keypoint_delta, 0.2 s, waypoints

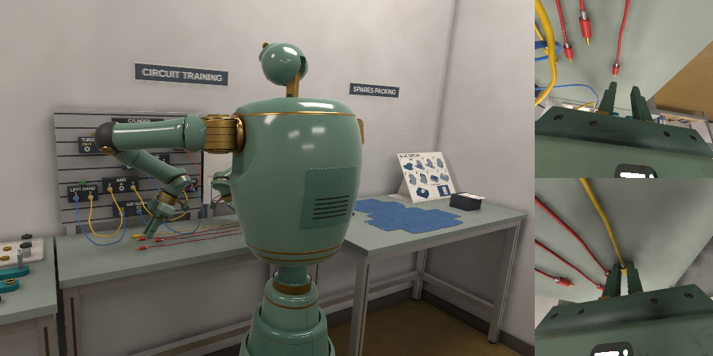R -81 508 1542, 45 86 24, -46 -1 89, 12. L -390 457 1194, -43 87 -26, 50 -1 -86, 26. Base. Camera 523, 1 20 98, 100 -5 0

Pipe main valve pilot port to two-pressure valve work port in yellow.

R505497502494501511505501490 L506498502 B500500500
